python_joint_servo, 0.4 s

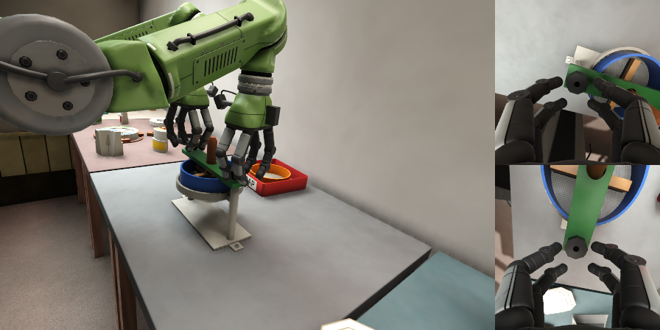R joints -12 -30 85 59 118 150 112, 441 -123 166, 0 0 -100, 95 31 0, 42, tips 19 -30 147, 18 28 147, -18 24 146, -18 -24 146. L joints -19 -34 82 67 113 156 -120, 411 84 168, 0 0 -100, 31 -95 0, 43, tips 18 30 146, 18 -29 146, -18 -24 146, -18 24 146. Torso joints 806. Base. Camera 161 -502 355, 56 75 -34, 82 -56 11
right.servo_j([-0.203, -0.532, 1.480, 1.035, 2.066, 2.617, 1.957])
right.gripper.move(0.042)
right.move_thumb(0.019, -0.030, 0.147)
right.move_index(0.018, 0.028, 0.147)
right.move_middle(-0.018, 0.024, 0.146)
right.move_ring(-0.018, -0.024, 0.146)
left.servo_j([-0.332, -0.587, 1.435, 1.177, 1.977, 2.720, -2.090])
left.gripper.move(0.043)
left.move_thumb(0.018, 0.030, 0.146)
left.move_index(0.018, -0.029, 0.146)
left.move_middle(-0.018, -0.024, 0.146)
left.move_ring(-0.018, 0.024, 0.146)
torso.move(0.806)
base.move(0.000, 0.000, 0.000)

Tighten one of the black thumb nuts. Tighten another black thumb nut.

right.servo_j([-0.226, -0.502, 1.566, 0.880, 2.130, 2.537, 1.183])
right.gripper.move(0.040)
right.move_thumb(0.018, -0.028, 0.146)
right.move_index(0.018, 0.027, 0.147)
right.move_middle(-0.018, 0.028, 0.146)
right.move_ring(-0.018, -0.027, 0.146)
left.servo_j([-0.354, -0.468, 1.329, 1.208, 1.814, 2.891, -1.363])
left.gripper.move(0.040)
left.move_thumb(0.018, 0.028, 0.146)
left.move_index(0.018, -0.028, 0.146)
left.move_middle(-0.018, -0.028, 0.147)
left.move_ring(-0.018, 0.027, 0.146)
torso.move(0.802)
